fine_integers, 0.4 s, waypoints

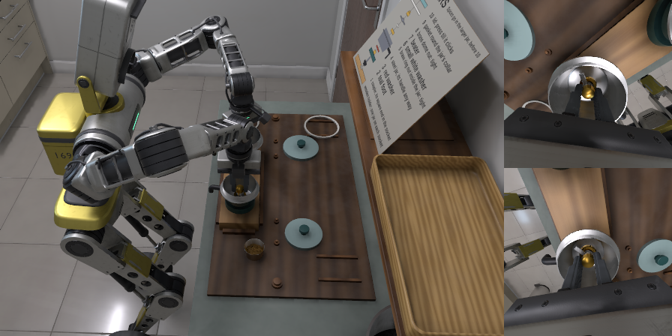R 396 -92 960, 0 1 -100, 100 -1 0, 22. L 395 96 961, 1 0 -100, -77 -64 -1, 22. Base. Camera 453 -953 1880, -2 71 -70, 100 3 1
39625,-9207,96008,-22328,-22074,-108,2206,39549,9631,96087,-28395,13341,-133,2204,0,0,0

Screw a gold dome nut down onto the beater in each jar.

39541,-9309,95808,-22378,-22124,-26,3206,39557,9633,95887,-28438,13361,-24,3204,-6,4,1
